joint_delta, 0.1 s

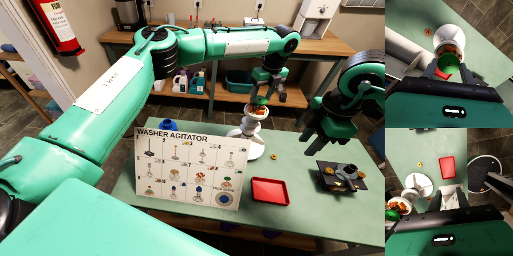R joints 93 41 -80 115 -83 99 149, 503 -151 341, 0 0 -100, -96 -27 0, 37. L joints 100 6 -99 59 102 -88 90, 713 -8 313, 0 1 -100, 61 -79 -1, 57. Torso joints 651. Base. Camera 130 30 701, 63 27 -73, 39 -92 0

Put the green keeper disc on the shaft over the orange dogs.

L495500499501497504501496 B500500500
